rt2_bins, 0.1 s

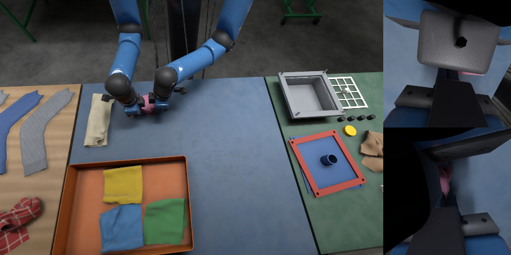R 385 -182 18, -9 7 -99, 99 15 -8, 7. L 370 -104 21, 1 -25 -97, -99 -15 3, 8. Base. Camera 738 10 704, -39 5 -92, 0 100 6

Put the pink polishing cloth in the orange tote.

0 129 128 131 130 123 129 239 128 128 130 129 125 129 243 128 128 128
